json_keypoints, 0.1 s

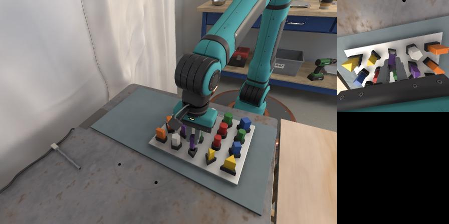R 715 -34 829, 0 -1 -100, 16 -99 1, 15. Camera 1021 135 1244, -57 -49 -65, -61 79 -6
{"arm": {"points": [714.0, -33.0, 948.8, 711.7, -16.7, 828.7, 717.3, -50.9, 828.9]}}

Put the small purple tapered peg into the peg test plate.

{"arm": {"points": [714.8, -32.0, 938.5, 714.1, -22.8, 818.5, 716.3, -42.7, 818.6]}}
